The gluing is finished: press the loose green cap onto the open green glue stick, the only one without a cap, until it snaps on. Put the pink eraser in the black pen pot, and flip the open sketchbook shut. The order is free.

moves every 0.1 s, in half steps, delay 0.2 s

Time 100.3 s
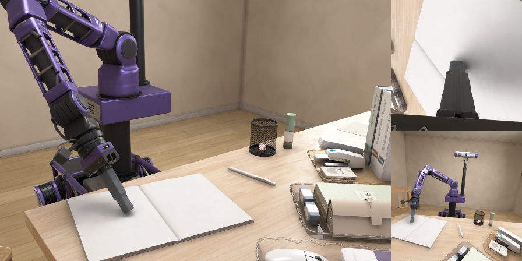C519 R463608430553577464436564543000e390501506

R481506526
R480508527
R481506526
R482506524
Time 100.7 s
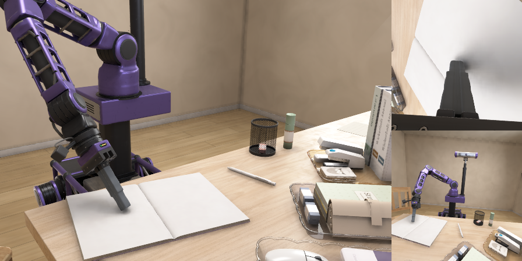C519 R461608434553576464437565542000e386500509

R484504521
R491498513
R496492507
R499492502
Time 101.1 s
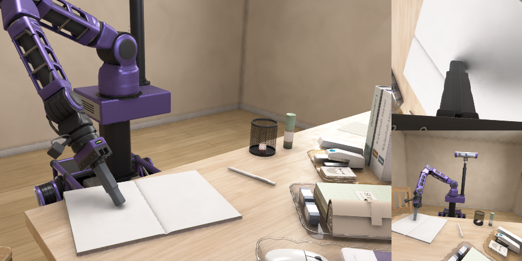C519 R457608438553576464437564543000e384499512

R500496500500500500500
hold
hold
R483486508
R465472517
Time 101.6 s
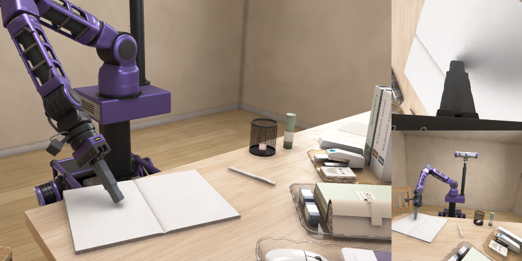C519 R457607439553577464436564543000e384498512

R442466529498502496500
R428472536496502495500
R416488540494504491500e407536587
R416504540492504487500e394570595
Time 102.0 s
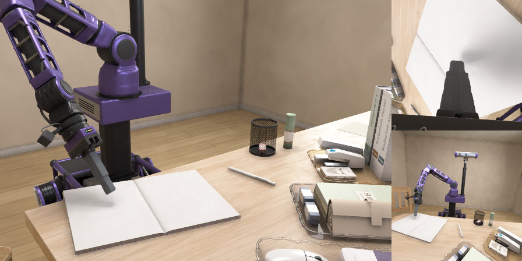C519 R448601443554576463438566543000e374496524

R413510541491506485500e399586606
R416510540490506486500e413594613
R416514540490504486500e427602617
R423516538492504487500e446600611
